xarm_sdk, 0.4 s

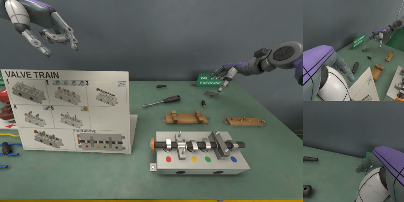R 619 -311 142, 0 50 -87, 100 -1 0, 65, tips 15 -8 124, 15 102 125, 6 43 74, -10 40 66. L 463 226 340, -41 -49 -77, -77 64 0, 25, tips 15 -19 125, 15 -75 125, 6 -43 74, -10 -40 66. Base. Head 0 42. Camera 190 2 412, 74 0 -67, 0 -100 0
right.set_servo_cartesian([618.5, -310.7, 142.1, -179.9, -30.0, 89.6])
right.set_gripper_position(580)
right.move_thumb(15.1, -7.9, 124.1)
right.move_index(14.8, 101.7, 125.0)
right.move_middle(6.4, 43.5, 74.0)
right.move_ring(-9.9, 40.3, 65.8)
left.set_servo_cartesian([462.8, 225.6, 340.1, 179.8, -39.4, -129.6])
left.set_gripper_position(222)
left.move_thumb(14.9, -19.0, 124.9)
left.move_index(14.7, -74.7, 125.5)
left.move_middle(6.4, -43.3, 74.4)
left.move_ring(-9.9, -40.2, 65.8)
base.move(0.0, 0.0, 0.0)
head.move(0.0, 42.3)

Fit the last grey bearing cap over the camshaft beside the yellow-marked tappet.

right.set_servo_cartesian([617.6, -312.4, 142.4, -180.0, -30.1, 89.6])
right.move_thumb(15.3, -8.0, 124.0)
right.move_index(14.8, 101.1, 125.1)
right.move_middle(6.4, 43.7, 73.8)
right.move_ring(-9.9, 40.5, 65.1)
left.set_servo_cartesian([461.1, 223.7, 341.1, 179.8, -39.3, -129.6])
left.set_gripper_position(221)
left.move_thumb(15.0, -19.0, 124.9)
left.move_index(14.6, -74.5, 125.4)
left.move_middle(6.3, -43.4, 74.6)
base.move(15.7, 12.4, -0.1)
head.move(-0.1, 42.3)
